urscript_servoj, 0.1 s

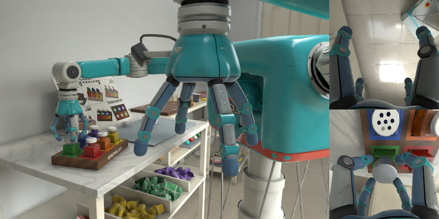R joints 83 38 -74 58 90 -86 -69, 598 -220 90, 0 0 -100, -27 96 0, 54, tips 0 -34 122, 33 0 123, 0 34 123, -33 0 123. L joints 58 79 -29 113 -80 111 -41, 393 372 240, 0 0 -100, 0 -100 0, 126, tips 0 73 123, 73 0 123, 0 -73 123, -73 0 123. Torso joints 406. Base. Camera 515 646 335, -27 -95 -18, -96 27 1
servoj([1.4470, 0.6591, -1.2886, 1.0119, 1.5622, -1.5030, -1.2098]) # right
rq_move(146) # right
set_thumb([0.000, -0.034, 0.122]) # right
set_index([0.033, 0.000, 0.123]) # right
set_middle([0.000, 0.034, 0.123]) # right
set_ring([-0.033, 0.000, 0.123]) # right
servoj([1.0181, 1.3759, -0.5076, 1.9750, -1.3954, 1.9414, -0.7154]) # left
rq_move(0) # left
set_thumb([0.000, 0.073, 0.123]) # left
set_index([0.073, 0.000, 0.123]) # left
set_middle([0.000, -0.073, 0.123]) # left
set_ring([-0.073, 0.000, 0.123]) # left
set_torso([0.406])
set_base([0.000, 0.000, 0.0000])

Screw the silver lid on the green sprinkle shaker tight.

servoj([1.4468, 0.6579, -1.2887, 1.0107, 1.5620, -1.5026, -1.2102]) # right
rq_move(150) # right
set_thumb([0.000, -0.030, 0.122]) # right
set_index([0.030, 0.000, 0.123]) # right
set_middle([0.000, 0.030, 0.123]) # right
set_ring([-0.029, 0.000, 0.123]) # right
set_base([0.000, 0.000, -0.0002])
